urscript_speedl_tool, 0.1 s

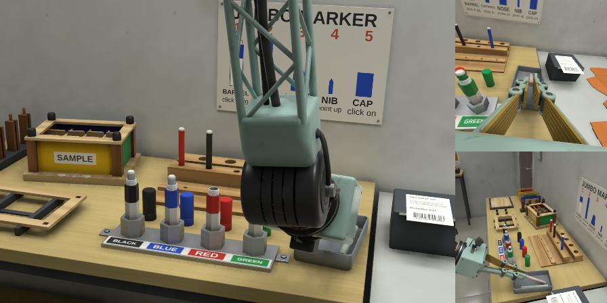R 180 437 918, 32 50 81, 93 0 -37, 11. Camera 508, 1 33 94, 100 -2 0

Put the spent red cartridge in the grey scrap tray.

speedl(in_tool([0.000, -0.001, 0.000, 0.00, 0.00, 0.00]), a=5)
rq_move(244)
